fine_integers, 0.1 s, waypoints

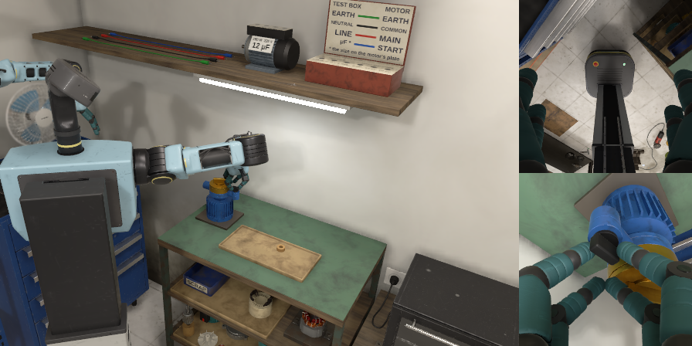R 412 -528 178, 32 6 -94, -17 99 0, 17, tips 19 -16 131, 19 17 131, -19 7 131, -19 -8 131. L 473 42 416, 0 0 -100, 0 -100 0, 112, tips 19 66 131, 19 -66 131, -19 -66 131, -19 66 131. Base. Camera -1115 -222 1038, 86 -23 -46, -24 -97 4
41202,-52834,17828,-2389,27970,416,1708,1851,-1587,13123,1857,1740,13125,-1857,662,13097,-1857,-794,13123,47279,4208,41620,31409,10,-16,11170,1857,6610,13104,1857,-6607,13105,-1857,-6607,13104,-1857,6613,13102,0,0,0

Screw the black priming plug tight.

40853,-53983,17866,9387,26510,-1637,0,1847,-393,12624,1857,-62,12425,-1857,-849,12229,-1857,763,12258,47259,4186,41624,31398,3,4,11170,1857,6610,13104,1857,-6607,13105,-1857,-6608,13104,-1857,6613,13102,-11,-12,-4
